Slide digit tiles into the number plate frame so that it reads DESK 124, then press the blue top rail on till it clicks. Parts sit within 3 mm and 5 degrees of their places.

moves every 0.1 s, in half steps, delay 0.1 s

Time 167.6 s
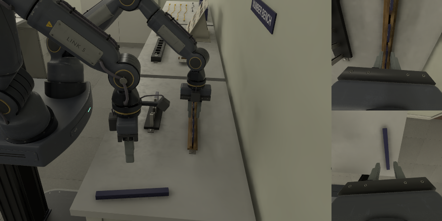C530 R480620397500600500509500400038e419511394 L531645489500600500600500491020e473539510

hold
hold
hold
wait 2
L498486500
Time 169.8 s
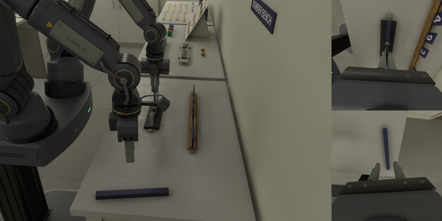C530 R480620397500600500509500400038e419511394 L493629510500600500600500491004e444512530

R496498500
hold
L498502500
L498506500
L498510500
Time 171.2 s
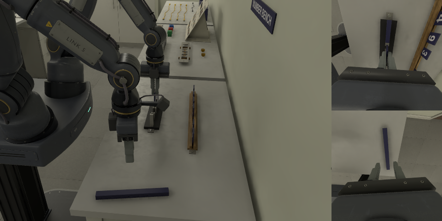C530 R480620397500600500509500400038e419511394 L493632510500600500600500491004e447513529

L498526502
L498542502
L498550500
L498544500
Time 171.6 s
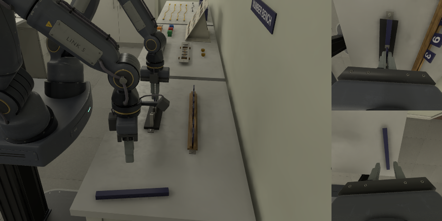C530 R480620397500600500509500400038e419511394 L493639510500600500600500491004e450515527

L498530500500500500516
L498514502
hold
hold
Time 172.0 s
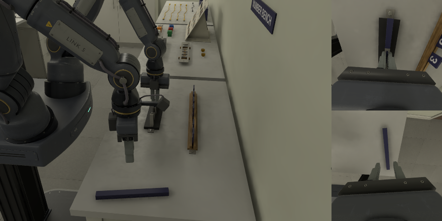C530 R480620397500600500509500400038e419511394 L493644510499600500600501491012e455519525

hold
L498498500
hold
hold
L498486500
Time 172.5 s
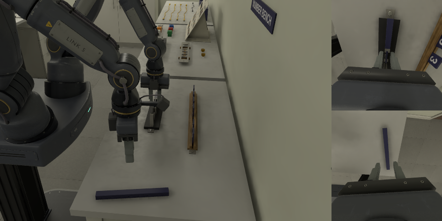C530 R480620397500600500509500400038e419511394 L493645510499600500600501491020e455519525

L500470498
L507448489
L517436474
L536452445
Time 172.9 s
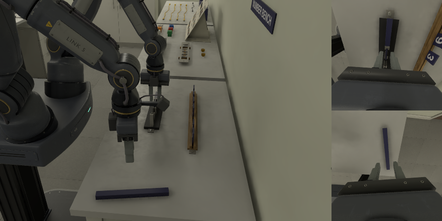C530 R480620397500600500509500400038e419511394 L493639509499600500600501491020e451516526

L553482419
L562502408
L565504404
L562504408500500498500
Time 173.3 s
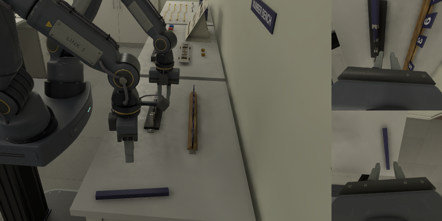C530 R480620397500600500509500400038e419511394 L504633495499600500600501491020e454518518

L564504406e542548445
L562502408
L564504408
L560506412
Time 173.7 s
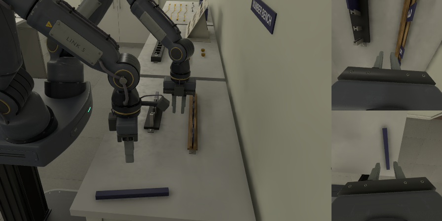C530 R480620397500600500509500400038e419511394 L517634475500600500600501491020e463528506

L550508426
L531514454
L516520478
L505514495
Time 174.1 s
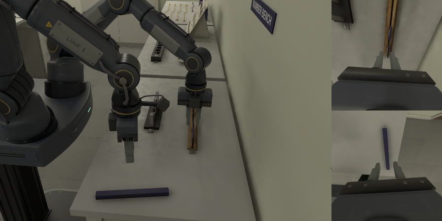C530 R480620397500600500509500400038e419511394 L527636460499600500600501491020e469540495

hold
L498498504
hold
L498502502
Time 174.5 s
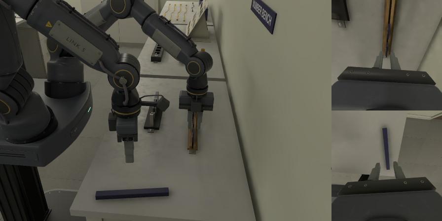C530 R480620397500600500509500400038e419511394 L528638459500600500600500491020e469542495

L498512502
L498524502
L498532504
L498530502
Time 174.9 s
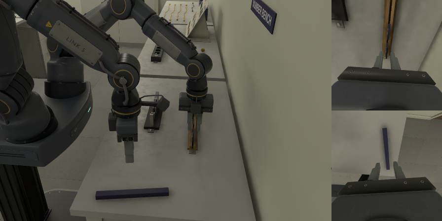C530 R480620397500600500509500400038e419511394 L528641459500600500600500491020e470543494

L498518502
hold
L498500502
L496498502500500500480
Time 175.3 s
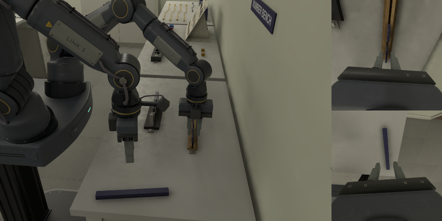C530 R480620397500600500509500400038e419511394 L528645459500600500600500491020e471545494

hold
L498498500
hold
hold
hold
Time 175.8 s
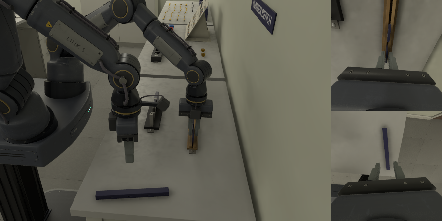C530 R480620397500600500509500400038e419511394 L528645459500600500600500491005e471545494

hold
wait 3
L498486502
L498470502
L496442504
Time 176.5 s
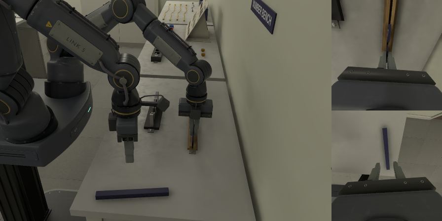C530 R480620397500600500509500400038e419511394 L528645459500600500600500491004e471545494

L491424511
L473420531
L452436554
L436460572
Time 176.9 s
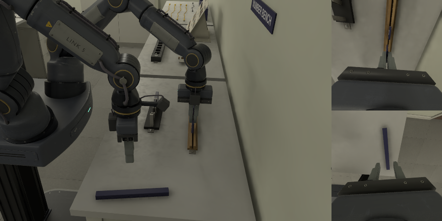C530 R480620397500600500509500400038e419511394 L526631462500600500600500491004e466536497

L427482581
L423496583
L425498583
L425498585
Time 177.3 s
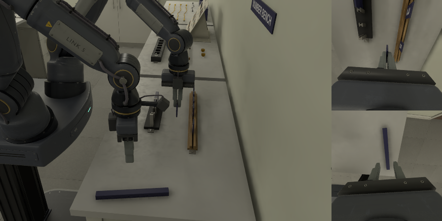C530 R480620397500600500509500400038e419511394 L512626477500600500600500491004e456521509

L425498583
L429500579e460470557
L441504565
L463514543
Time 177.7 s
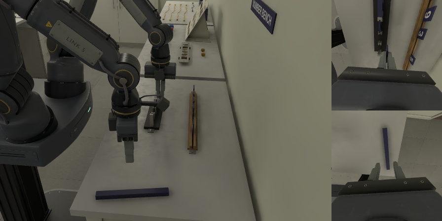C530 R480620397500600500509500400038e419511394 L497626494500600500600500491004e447513521

L480520520
L493516507
hold
hold
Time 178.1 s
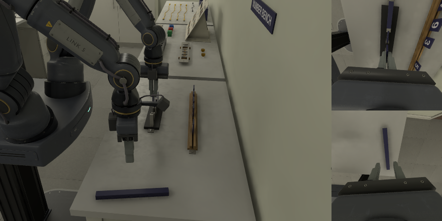C530 R480620397500600500509500400038e419511394 L492629500500600500600500491004e445512524

hold
L498510500
L498522500
L498528500
L500526500
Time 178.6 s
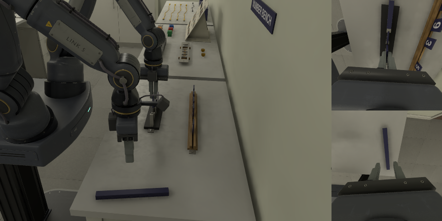C530 R480620397500600500509500400038e419511394 L492632500500600500600500491004e447513523

L498520500
L498512500
L498508500
L498506502
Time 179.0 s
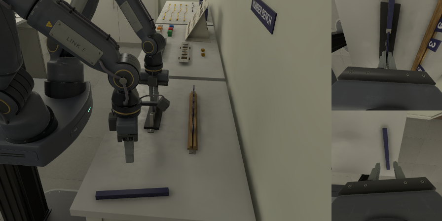C530 R480620397500600500509500400038e419511394 L492636500500600500600500491004e450515521

L498504502
hold
hold
hold
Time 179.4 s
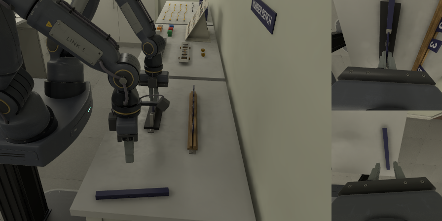C530 R480620397500600500509500400038e419511394 L492637500500600500600500491004e450515521

L498506500
L498514500
L498526500
L498532502
L498526502
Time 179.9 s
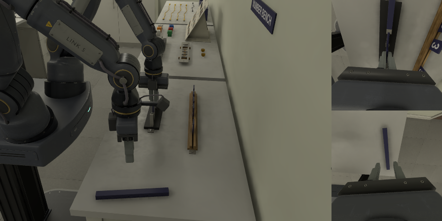C530 R480620397500600500509500400038e419511394 L492640500500600500600500491004e452517519

L498518500500500500516
hold
hold
hold
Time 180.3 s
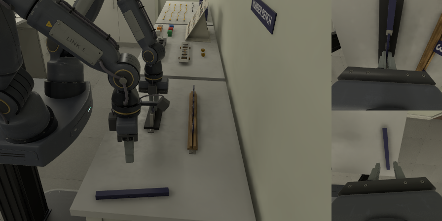C530 R480620397500600500509500400038e419511394 L492645500500600500600500491009e455519518

hold
hold
L500488502
L500474502
L505452505
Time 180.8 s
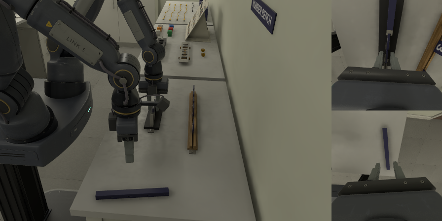C530 R480620397500600500509500400038e419511394 L492644500499600500600501491020e455519518

L514438515
L540452534
L567478553
L580496563
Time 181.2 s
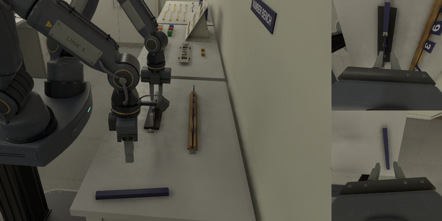C530 R480620397500600500509500400038e419511394 L496634503500600500600500491020e450515523

L580502565
L583502569
L580502565
L580504565
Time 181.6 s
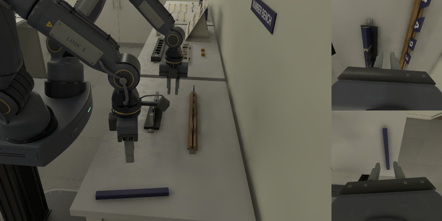C530 R480620397500600500509500400038e419511394 L513634516499600500600501491020e458521529

L580504565
L573506560
L560510547e535544524
L536516530
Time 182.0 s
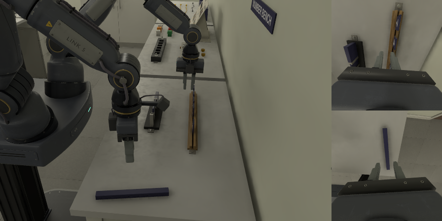C530 R480620397500600500509500400038e419511394 L530635530499600500600501491020e467530533

L516520514
L502512504
hold
hold
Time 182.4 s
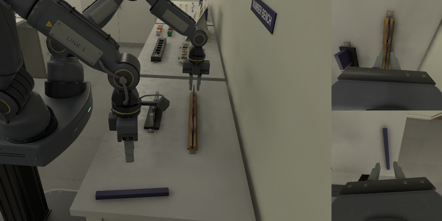C530 R480620397500600500509500400038e419511394 L535639534499600500600501491020e471535536

hold
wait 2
L498512500
L500526500
L500532500
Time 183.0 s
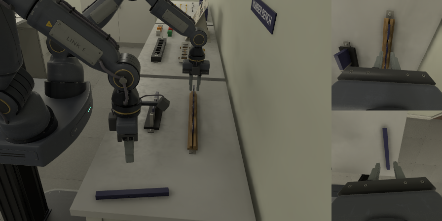C530 R480620397500600500509500400038e419511394 L535639534500600500600500491020e471535536

L500530500
L498518500
hold
hold
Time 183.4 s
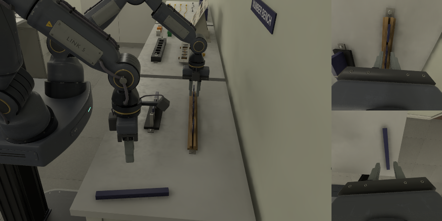C530 R480620397500600500509500400038e419511394 L535645534500600500600501491020e473538535

L496498500500500500480
hold
hold
hold
hold
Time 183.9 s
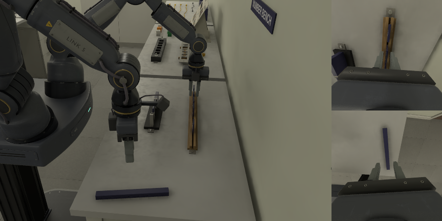C530 R480620397500600500509500400038e419511394 L535645534499600500600501491012e473538535

hold
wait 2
L498488500
L498472500
L498446500
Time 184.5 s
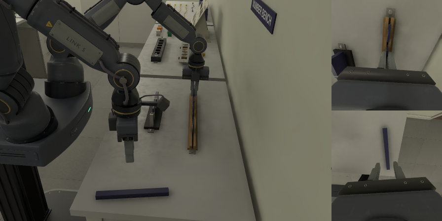C530 R480620397500600500509500400038e419511394 L535645534499600500600501491004e473538535

L493428495
L475422477
L453432455500500500500
L436454437
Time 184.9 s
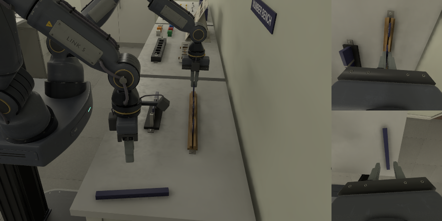C530 R480620397500600500509500400038e419511394 L533632532500600500600500491004e467531535

L427480428
L423496424
L421498425
L423498424
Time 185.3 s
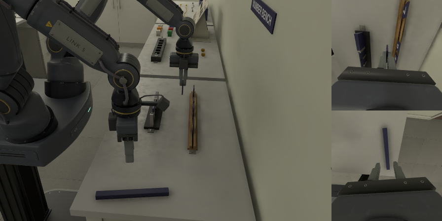C530 R480620397500600500509500400038e419511394 L519626518500600500600500491004e457521530

L423498424
L423496422
L423498426
L428502432
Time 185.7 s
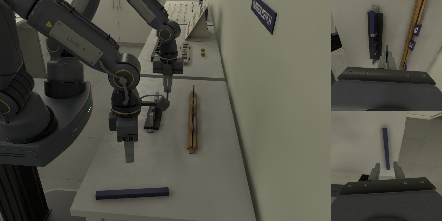C530 R480620397500600500509500400038e419511394 L503626502500600500600500491004e449515524

L439506443
L464514464
L482520484
L494514497
